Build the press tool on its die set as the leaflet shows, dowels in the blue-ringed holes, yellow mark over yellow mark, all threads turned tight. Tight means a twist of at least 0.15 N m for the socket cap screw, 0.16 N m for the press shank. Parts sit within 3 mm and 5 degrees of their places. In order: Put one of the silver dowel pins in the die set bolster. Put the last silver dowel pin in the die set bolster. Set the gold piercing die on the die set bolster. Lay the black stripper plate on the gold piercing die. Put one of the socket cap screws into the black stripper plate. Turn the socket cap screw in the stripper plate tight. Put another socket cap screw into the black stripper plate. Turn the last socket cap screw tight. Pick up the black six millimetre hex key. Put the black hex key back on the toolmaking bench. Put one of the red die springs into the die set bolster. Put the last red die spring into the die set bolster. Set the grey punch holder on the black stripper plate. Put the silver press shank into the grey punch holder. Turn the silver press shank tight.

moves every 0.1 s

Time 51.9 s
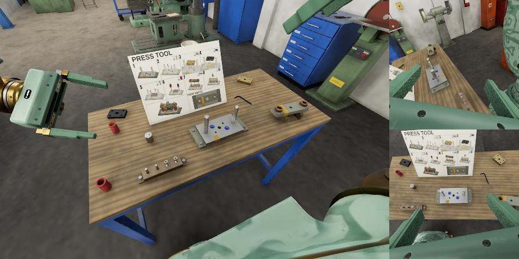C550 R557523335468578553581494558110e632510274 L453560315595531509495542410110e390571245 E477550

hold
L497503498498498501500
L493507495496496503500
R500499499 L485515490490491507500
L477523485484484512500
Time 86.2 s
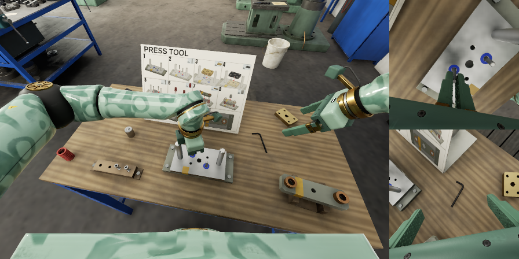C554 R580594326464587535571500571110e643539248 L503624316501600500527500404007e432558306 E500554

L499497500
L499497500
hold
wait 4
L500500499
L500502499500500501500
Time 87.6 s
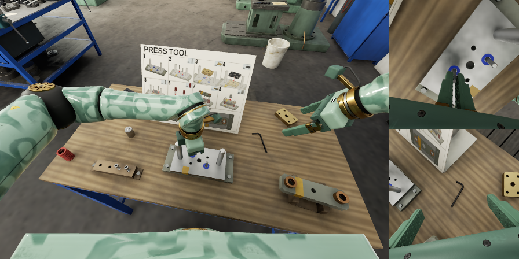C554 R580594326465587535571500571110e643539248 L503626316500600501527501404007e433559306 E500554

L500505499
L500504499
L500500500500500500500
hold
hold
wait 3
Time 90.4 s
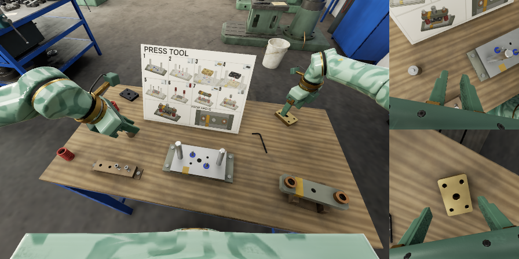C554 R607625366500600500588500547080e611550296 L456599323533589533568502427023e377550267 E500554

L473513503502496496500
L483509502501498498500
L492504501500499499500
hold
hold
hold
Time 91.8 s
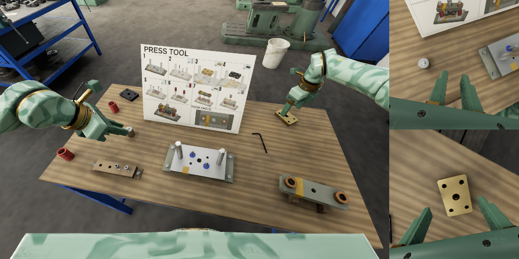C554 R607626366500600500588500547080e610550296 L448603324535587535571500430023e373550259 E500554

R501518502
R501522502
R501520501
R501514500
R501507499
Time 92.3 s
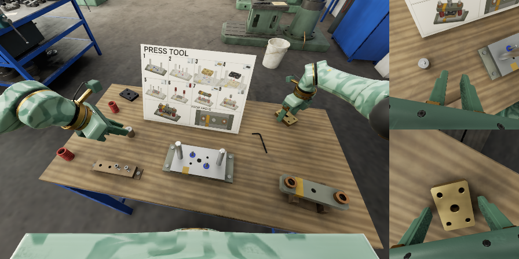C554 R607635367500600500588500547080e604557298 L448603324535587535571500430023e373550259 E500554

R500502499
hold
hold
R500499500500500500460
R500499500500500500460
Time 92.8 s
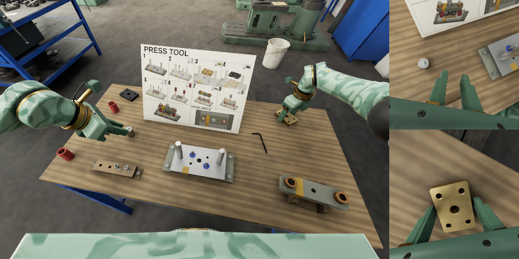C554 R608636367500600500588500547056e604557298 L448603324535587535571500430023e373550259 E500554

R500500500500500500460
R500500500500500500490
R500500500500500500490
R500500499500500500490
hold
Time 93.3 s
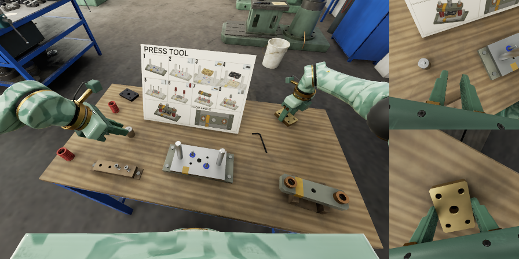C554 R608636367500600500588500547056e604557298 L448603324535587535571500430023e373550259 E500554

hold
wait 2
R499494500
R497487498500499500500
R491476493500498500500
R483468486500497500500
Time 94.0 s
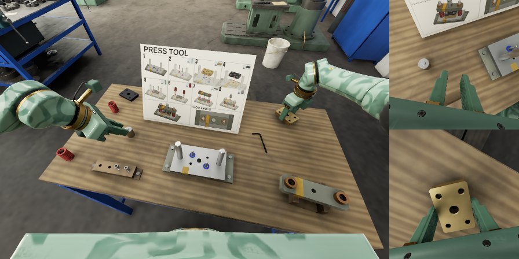C554 R605632365500600500587500549056e609553296 L448603324535587535571500430023e373550258 E500554

R474468478500495500500
R467471472500493501500
R463475470500492501500
R461477470500490501500
R459479471499489501500
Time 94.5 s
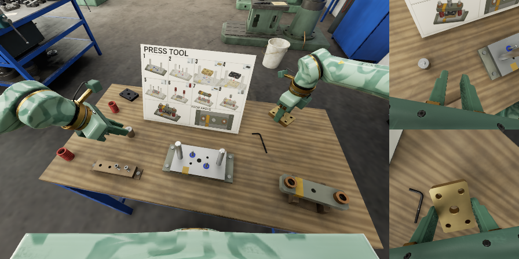C554 R590619352500600501581499559056e621544288 L448603324535587535571500430023e373550258 E500554

R459479471499489500500
R459480471499488500500e499487502
R458481472500487501500e496488504
R456481473500487501500
R455481474500487501500
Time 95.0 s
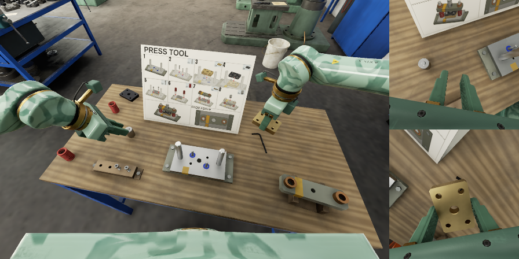C554 R568609336500600500565499576056e620538289 L448603324535587535571500430023e373550259 E500554

R455483474499486500500
R454484474500486500500
R452484475500486500500
R451485476500486501500
R451488477500488501500
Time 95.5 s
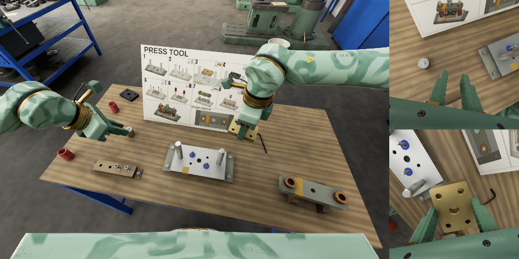C554 R543602322501600500543499590056e609535298 L448603324535587535571500430023e373550259 E500554

R451492479500489500500
R451498482500489500500
R452505485500490501500
R458516489500491501500
R467527493500493500500
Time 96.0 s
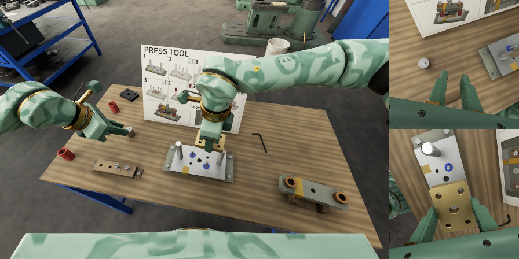C554 R515603312500600500523500597056e587537308 L448603324535587535571500430023e373550259 E500554

R479533496500495501500
R489533498500496501500
R496524499
R500513500
R501504500
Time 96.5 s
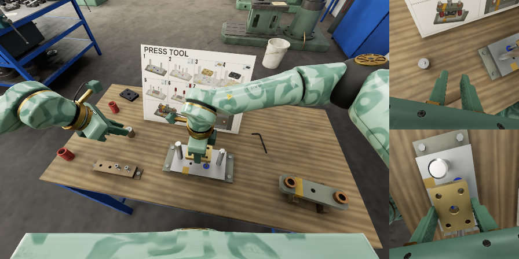C554 R509618311500600500517500599056e580546309 L448603324535587535571500430023e373550259 E500554

hold
hold
R500499500
R500500499
R501502498
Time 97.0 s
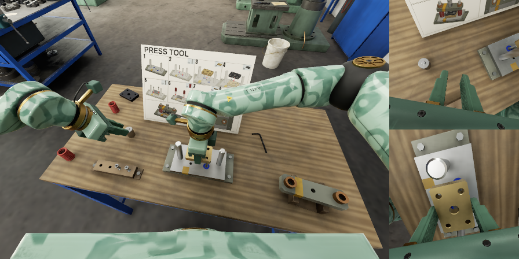C554 R509619310500600500517500599056e580547309 L448603324535587535571500430023e373550259 E500554

R501503498500501499500
R501503499
R501503499
R501503499499500500500
R500503499
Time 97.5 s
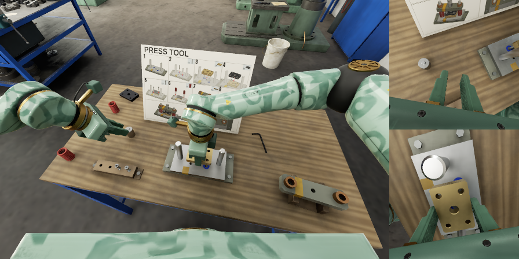C554 R510622310501600499518501598056e579548309 L448603324535587535571500430023e373550259 E500554

R500503499
R500503499
R500503499
R500503500
R500503500
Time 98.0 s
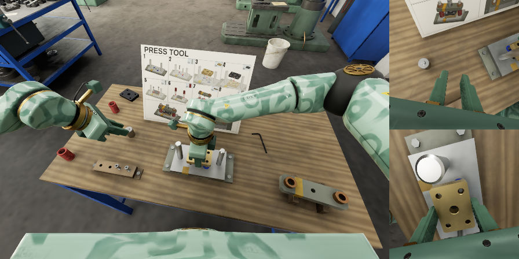C554 R510625310501600499518501598056e579550309 L448603324535587535571500430023e373550259 E500554

R500503499
R500503499
R500503499
R500503499
R500503499
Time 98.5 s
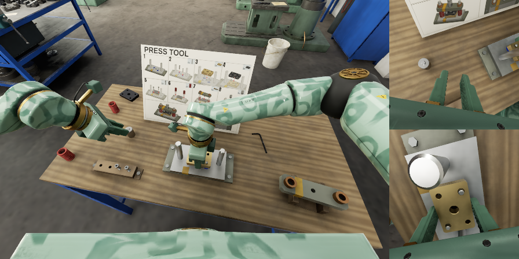C554 R510628310501600499518501598056e579552308 L448603324535587535571500430023e373550259 E500554

R500503499
R500503500
R500504500
R500504499
R500503499
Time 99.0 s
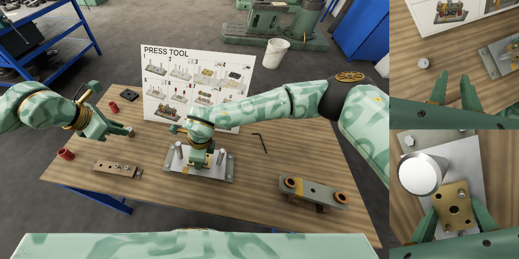C554 R509631310501600499518500598056e578553308 L448603324535587535571500430023e373550259 E500554

hold
R500498500500500500500
hold
hold
R500498499
hold
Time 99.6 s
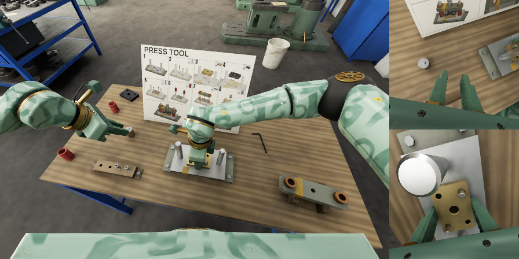C554 R510630310501600499518500598056e578553308 L448603324535587535571500430023e373550259 E500554

hold
hold
hold
R501500499500500500514
R501499499
R500496499
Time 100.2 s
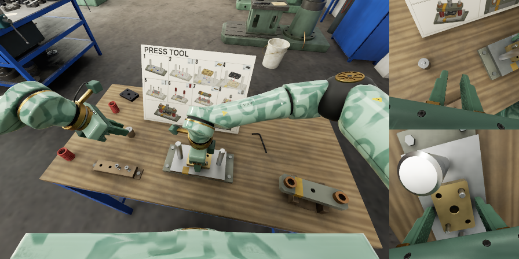C554 R510630310501600499518501598070e578553308 L448603324535587535571500430023e373550259 E500554

R500488500500501501500
R501478500501502501500
R504467501503504502500
R507459502504506504500
R514459505504508506500
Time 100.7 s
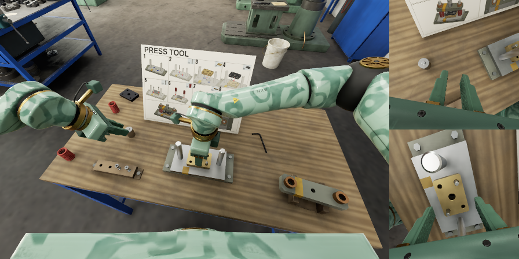C554 R511616311497600503524497597070e584545308 L448603324536587535571500430023e373550259 E500554

R521462507505510507500
R528470508506511508500
R533478509506512509500
R537486509506512509500
R538492509506512510500
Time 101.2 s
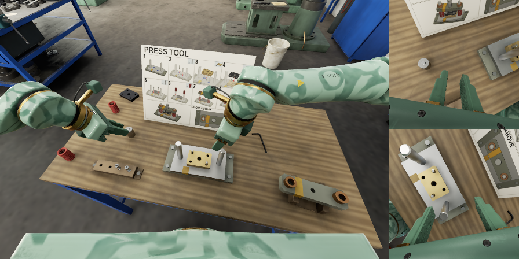C554 R527601316483597517544493589070e608540299 L448603324536586535571500430023e373550259 E500554

R539497510505512510500
R540501511504512510500
R541504511504511510500
R542506510504510510500
R542508509504509509500
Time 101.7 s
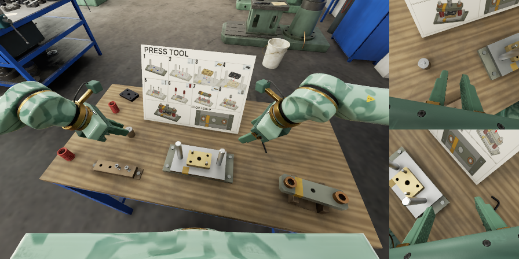C554 R549602322469590530564497577070e632545275 L448603324536587535571500430023e373550259 E500554

R539508509503507507500
R529506507502504505500
R518503505501503503500
R509502502
hold
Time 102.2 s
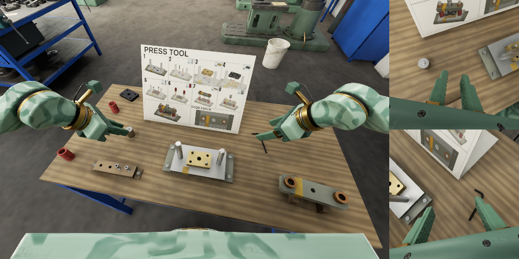C554 R562605325464586535570500571070e639545262 L448603324535587535571500430023e373550259 E500554

hold
hold
B500501497
B500505486
B500510472
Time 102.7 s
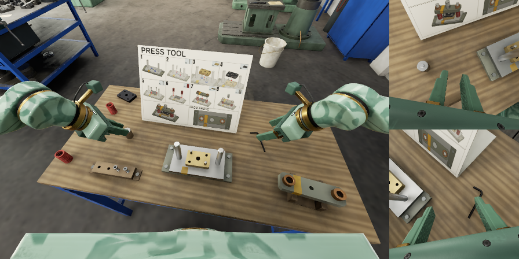C554 R563605325464586535570500571070e638545262 L448603324535587535571500430023e373550259 E500554

B500515459
B500520448
B500523439
B501525432
B501526429
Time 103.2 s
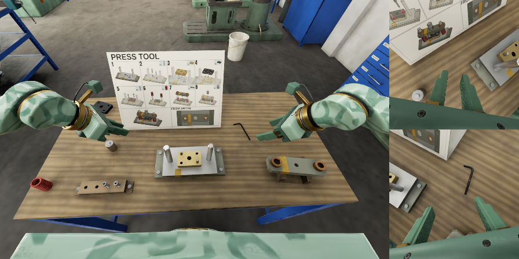C554 R563605325464586535570500571070e639545266 L448603324535587535571500430023e374550255 E500554

B501526429
B501525432
B500522439
B500519449
B500515461
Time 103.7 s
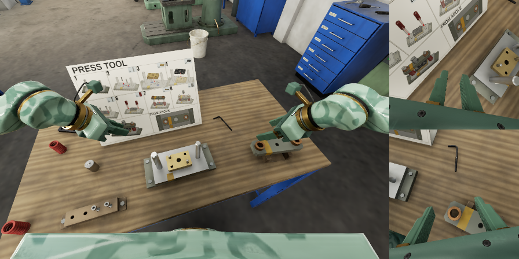C554 R563605325464586535570500571070e639545264 L448603324535587535571500430023e374550257 E500554

B500509474
B500504488
hold
hold
hold
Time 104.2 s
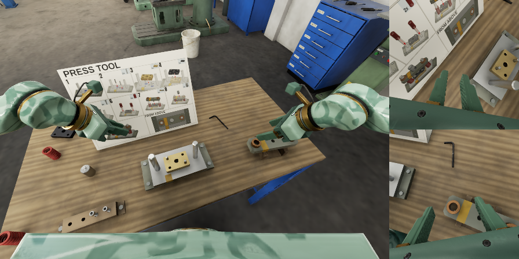C554 R563605325464586535570500571070e639545262 L448603324535587535571500430023e373550259 E500554

L494500501499498500500
L486501502497495499500
L473503503494489498500
L462505505490482497500
L455506507487476496500
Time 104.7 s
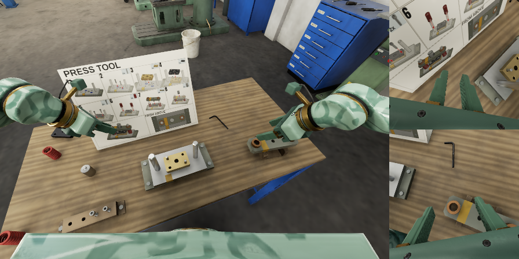C554 R563605325464586535570500571070e639545262 L437605326532589533582491443023e371548254 E500554

L452505508485471495500
L452505508485468496500
L453505507484465497500
L455505508484464497500
L457505508485463498500
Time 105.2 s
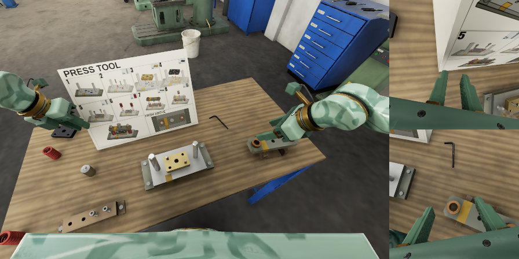C554 R563605325464586535570500571070e639545262 L408608330522595522596475514023e370546251 E500554

L458505508486463499500
L458505509487462500500
L458505510488462502500
L457506512489462503500
L457508513490463503500
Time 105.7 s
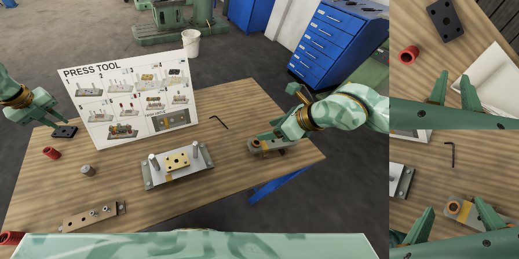C554 R563605325464586535570500571070e639545262 L385611335510599510560486579023e373548258 E500554

L458510514492464504500
L461513517493467504500e513504528
L467518518494472504540e518508532
L477524517496478505540e520513530
L486529513497483504540e520514525
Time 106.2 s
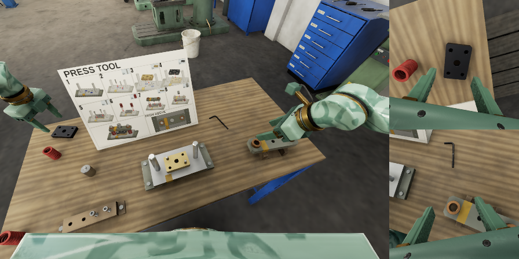C554 R563605325464586535570500571070e639545262 L367622344502600501511499599063e381553273 E500554

L493523508499490503519
L499515504500496502500
L500508501
hold
hold
hold
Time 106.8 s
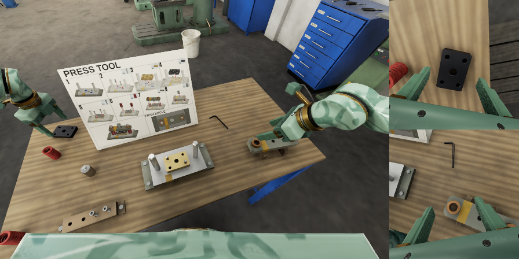C554 R563605325464586535570500571070e639545262 L366628345500600500504500600080e385556277 E500554

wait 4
L500499501
L501499502
hold
hold
hold
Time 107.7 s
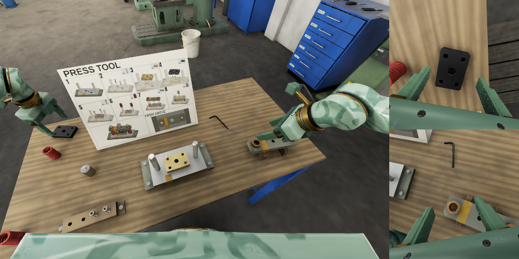C554 R563605325464586535570500571070e639545262 L367628346500600500504500600080e385556278 E500554

L500503498
L501508496500499501500
L502515496
L502520498500499500500
L501518499
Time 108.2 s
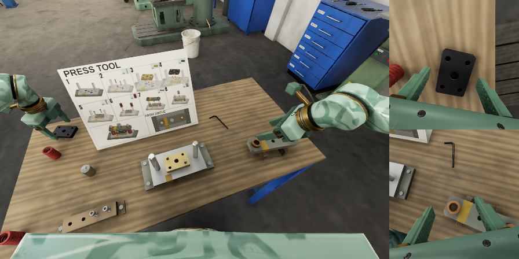C554 R563605325464586535570500571070e639545262 L367634345500600500503500600080e386559278 E500554

L500512499
L500506499
hold
hold
L500499500500500500460
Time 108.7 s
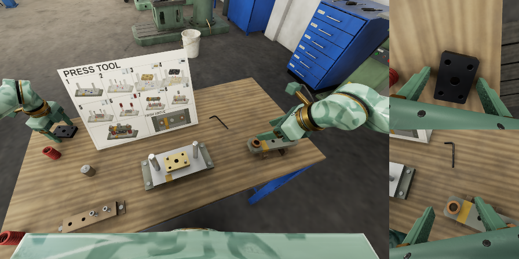C554 R563605325464586535570500571070e639545262 L367637344500600500503500600080e387561278 E500554

L500499500500500500460
L500500500500500500460
L500500500500500500490
L500500499500500500490
L500500500500500500490
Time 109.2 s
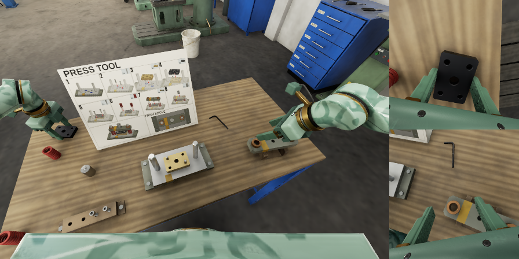C554 R563605325464586535570500571070e639545262 L367637345500600500503500600056e387561278 E500554

hold
hold
hold
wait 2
L501494499
L503487498500501500500
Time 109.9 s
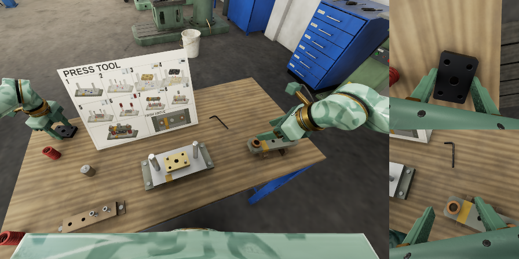C554 R563605325464587535570500571070e639545262 L368636344500600500503500600056e387561278 E500554

L509476493500505500500
L518468486500509500500
L528469479500513500500
L537474474500517499500
L541478472499521499500
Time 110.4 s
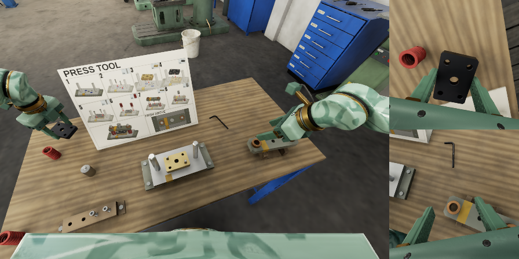C554 R563605325464586535570500571070e639545262 L381622335499600501527500596056e377553265 E500554

L542480472499524499500
L543482473499526499500
L544483473499528499500
L545484473500531499500
L545484474500532499500
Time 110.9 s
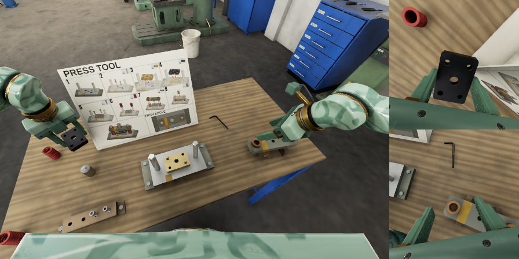C554 R563605325464586535570500571070e639545262 L405613320499600501572500569056e372548257 E500554

L546484475499534500500
L547485476499535500500
L548486477499535500500
L548486478500536499500
L548486479500536499500
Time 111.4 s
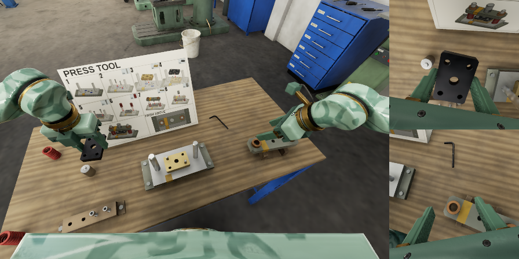C554 R563605325464586535570500571070e639545262 L431606308500600501600500510056e374547262 E500554

L549486481499536500500
L550488483499535500500
L551489485500534500500e524500539
L551489488500533499500e530498541
L551490491500531499500e536497542
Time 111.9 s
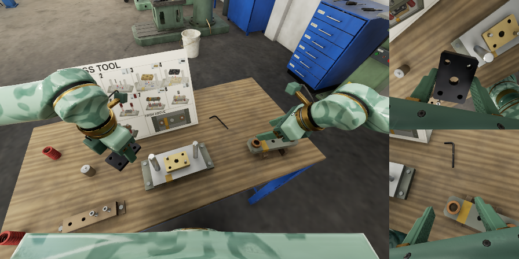C554 R563605325464586535570500571070e639545262 L458601301500600500585500448056e386548282 E500554

L551494495500530500500
L551497500500528500500
L549502507500525499500
L544510513500523499500
L535521517500521499500
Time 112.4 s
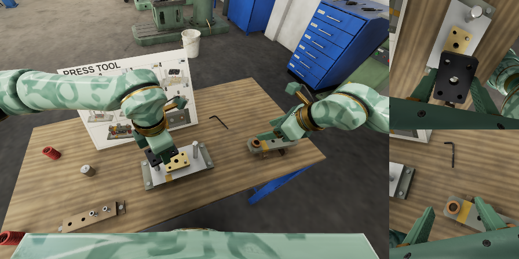C554 R563605325464587535570500571070e639545262 L484603304500600500550500414056e410548301 E500554

L525530518500518499500
L515534513501513500500
L507533508501508500500
L502524504500504499500
L500514501
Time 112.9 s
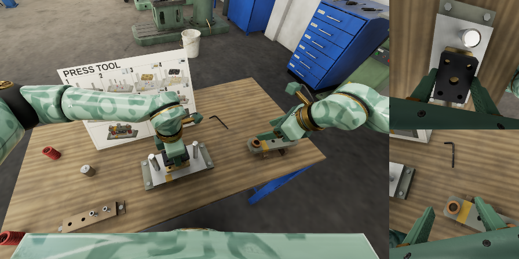C554 R563605325464586535570500571070e639545262 L489620309500600500534500406056e418555303 E500554

L500505500
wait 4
L500499499
hold
hold
L500498499
hold
hold
hold
L499500499
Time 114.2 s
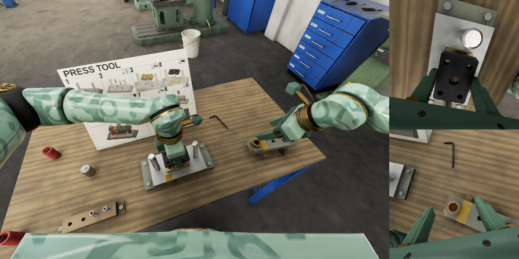C554 R563605325464586535570500571070e639545262 L490621309501600500534500406056e418556303 E500554

L499502498
L500504498500499500500
L500504499
L500504500
L500504500
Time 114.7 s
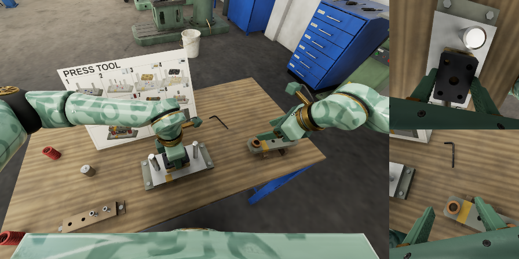C554 R563605325464586535570500571070e639545262 L489624309500600500535500406056e418558302 E500554

L500504499
L500504499
L500504499
L500503499
L500503499
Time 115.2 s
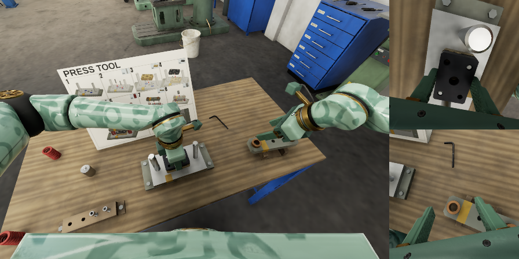C554 R563605325464586535570500571070e639545262 L489627309500600500535500406056e418560302 E500554

L500504500
hold
hold
hold
hold
L500503499500500500514
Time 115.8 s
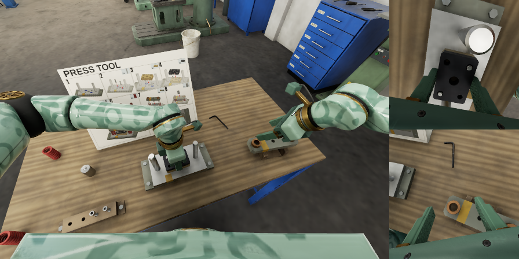C554 R563605325464586535570500571070e639545262 L489627309500600500535500406056e418560302 E500554

L500502499
L499500500
L499490500501500500500
L499480500502499499500
L497469501503497497500
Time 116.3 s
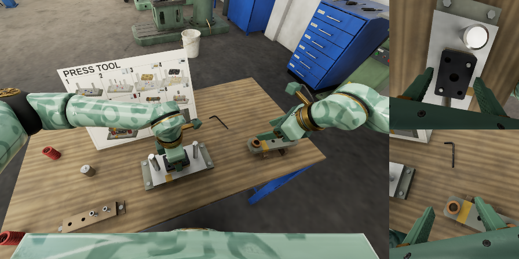C554 R563605325464586535570500571070e639545262 L489623309501600501535501406070e418558302 E500554

L494461503504494496500
L488461505505492494500
L482465507506491492500
L475474510507491490500
L470484512507490490500
